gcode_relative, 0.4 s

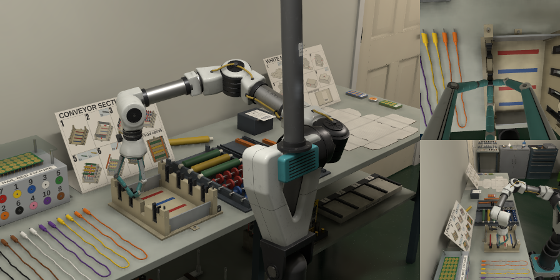R 548 124 91, 4 -3 -100, -55 -84 0, 6, tips 0 -11 199, 10 7 199, -5 3 197. Base. Camera -913 1143 1033, 68 -62 -39, -68 -74 1

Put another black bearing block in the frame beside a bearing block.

G91 G1 X0.0 Y0.0 Z0.0 A0.0 B0.0 C0.0 S12.2
M100 (thumb) 0.0 -4.5 1.1
M100 (index) 5.1 4.9 0.8
M100 (middle) -3.4 2.2 0.1
